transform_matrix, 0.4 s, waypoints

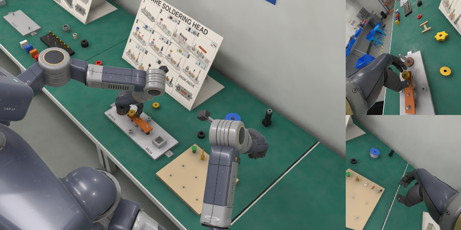R 478 -395 192, 0 0 -100, 97 -26 0, 30, tips 15 24 124, 24 69 125, 6 69 125, -10 40 66, -22 39 59. L 539 54 58, 0 0 -100, 7 -100 0, 31, tips 15 -24 124, 24 -69 125, 6 -70 126, -10 -40 66, -21 -39 59. Base. Camera -175 -587 1097, 56 37 -74, 54 -84 0
right matrix: 0.258 0.966 -0.003 0.478 0.966 -0.258 0.002 -0.395 0.001 -0.004 -1.000 0.192; gripper: 0.030; thumb: 0.015 0.024 0.124; index: 0.024 0.069 0.125; middle: 0.006 0.069 0.125; ring: -0.010 0.040 0.066; little: -0.022 0.039 0.059
left matrix: 0.998 0.069 -0.002 0.539 0.069 -0.998 -0.001 0.054 -0.002 0.001 -1.000 0.058; gripper: 0.031; thumb: 0.015 -0.024 0.124; index: 0.024 -0.069 0.125; middle: 0.006 -0.070 0.126; ring: -0.010 -0.040 0.066; little: -0.021 -0.039 0.059
base: 0.000 0.000 0.000

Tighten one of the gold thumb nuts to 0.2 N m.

right matrix: 0.259 0.966 -0.003 0.478 0.966 -0.259 0.002 -0.395 0.001 -0.004 -1.000 0.192; thumb: 0.014 0.024 0.124; index: 0.024 0.070 0.125; middle: 0.006 0.070 0.125
left matrix: 0.998 0.066 -0.004 0.538 0.066 -0.998 -0.002 0.054 -0.004 0.002 -1.000 0.058; gripper: 0.021; thumb: 0.015 -0.028 0.124; index: 0.024 -0.064 0.125; middle: 0.006 -0.064 0.126; little: -0.021 -0.040 0.059
